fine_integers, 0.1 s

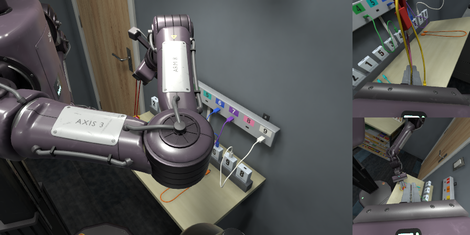R 342 108 405, -35 66 -67, 64 69 34, 2. L 305 197 72, 86 -25 -45, -45 -79 -42, 3. Base. Camera 280 -587 796, 20 75 -63, 97 -26 0
34156,10751,40523,-7294,-23300,-7639,196,30533,19736,7238,-23946,9726,-15899,298,0,0,0

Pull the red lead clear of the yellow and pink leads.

34384,10437,42055,-7271,-23276,-7696,0,30361,19830,6904,-23995,9786,-15739,35,3,0,0
